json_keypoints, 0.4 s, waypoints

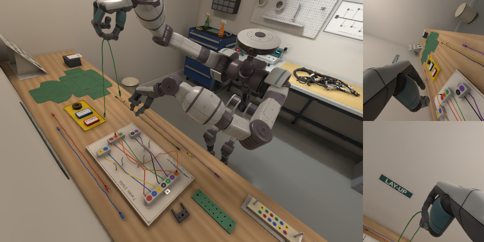R 914 -284 563, 41 0 -91, 91 1 41, 0, tips 24 50 134, 28 64 135, 9 55 78. L 854 -227 232, 59 -10 -80, 0 99 -12, 10, tips 22 -36 153, 23 -80 155, 9 -54 93. Base. Camera 1207 352 777, -59 -45 -67, -68 72 11
{"right": {"points": [865.4, -284.2, 672.9, 905.3, -284.1, 559.2, 923.5, -283.9, 567.4], "thumb": [23.5, 49.9, 133.7], "index": [27.9, 64.5, 135.3], "middle": [8.7, 55.5, 78.3]}, "left": {"points": [783.0, -215.8, 327.9, 854.0, -212.3, 230.1, 854.1, -242.4, 233.7], "thumb": [21.6, -36.2, 153.0], "index": [23.3, -79.5, 154.6], "middle": [8.8, -54.3, 92.7]}, "base": [0.0, 0.0, 0.000]}

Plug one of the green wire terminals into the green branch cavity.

{"right": {"points": [870.3, -282.3, 671.9, 911.2, -282.3, 558.7, 929.8, -282.1, 567.2], "thumb": [28.0, 71.3, 119.6], "index": [32.6, 44.7, 121.2], "middle": [8.7, 55.5, 78.2]}, "left": {"points": [786.8, -276.1, 329.2, 858.8, -272.8, 232.1, 858.8, -302.9, 235.8], "thumb": [20.9, -36.0, 152.7], "index": [23.3, -79.3, 154.6], "middle": [8.8, -54.7, 92.5]}, "base": [-0.1, 0.0, 0.000]}
